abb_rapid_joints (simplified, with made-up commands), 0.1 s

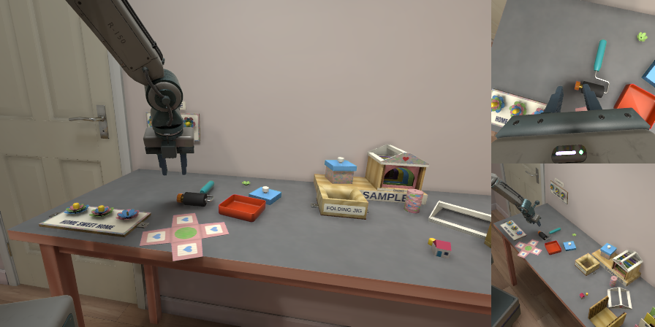R joints 15 21 -24 120 54 28 102, 499 -248 106, 45 -3 -89, -7 -100 0, 39. Torso joints 382. Base. Camera -142 -286 294, 94 -23 -26, -23 -97 2
MoveAbsJ [15.1,20.6,-23.8,120.2,53.7,27.6,102.2], v10, fine, tool0;
g_MoveTo 38.8;
Set_torso [381.8];
Set_base [0.0,0.0,0.0];

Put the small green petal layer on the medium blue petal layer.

MoveAbsJ [16.5,27.2,-26.4,110.2,52.1,31.8,107.5], v400, fine, tool0;
